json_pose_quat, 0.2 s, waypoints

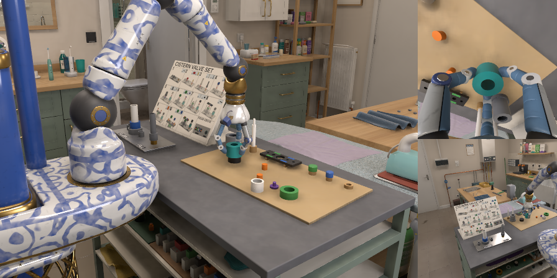R 494 -14 72, 2 1 -100, -12 99 0, 44, tips 0 -29 146, 27 15 146, -25 14 146. Base. Camera -250 -947 503, 54 78 -32, 82 -57 0
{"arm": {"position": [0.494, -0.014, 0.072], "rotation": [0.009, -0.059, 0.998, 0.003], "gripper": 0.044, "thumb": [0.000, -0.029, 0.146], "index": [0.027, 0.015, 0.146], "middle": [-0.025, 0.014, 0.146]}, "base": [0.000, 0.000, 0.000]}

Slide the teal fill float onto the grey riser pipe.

{"arm": {"position": [0.474, 0.041, 0.102], "rotation": [0.004, -0.050, 0.999, 0.000], "gripper": 0.029, "thumb": [0.000, -0.017, 0.141], "index": [0.010, 0.006, 0.139], "middle": [-0.010, 0.005, 0.139]}}
